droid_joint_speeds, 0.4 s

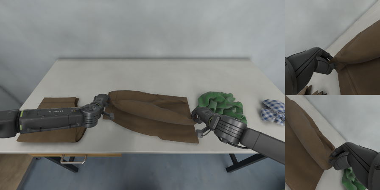R joints 16 69 -44 133 -164 57 -118, 436 -241 888, 17 2 -99, 98 12 17, 0, tips 15 42 101, 18 51 105, 4 48 105, -10 43 102, -23 45 92. L joints 69 51 -106 109 -4 -57 102, 554 188 856, 38 -1 -93, -93 2 -38, 0, tips 18 -44 100, 19 -56 107, 3 -45 104, -10 -43 102, -23 -44 91. Torso joints 743. Base. Head 0 49. Camera 131 0 1410, 66 0 -75, 0 -100 0

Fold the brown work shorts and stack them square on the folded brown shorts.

[-0.05, -0.02, 0.03, 0.00, -0.03, -0.01, -0.02, 1.00, 0.000, 0.000, 0.000, 0.000, 0.000, 0.000, 0.000, 0.000, 0.000, 0.000, 0.000, 0.000, 0.000, 0.000, 0.000, -0.01, 0.00, 0.00, 0.01, -0.03, -0.01, 0.01, 1.00, 0.000, 0.000, 0.000, 0.000, 0.000, 0.000, 0.000, 0.000, 0.000, 0.000, 0.000, 0.000, 0.000, 0.000, 0.000, 0.000, 0.000, 0.000, 0.000, 0.00, 0.00]
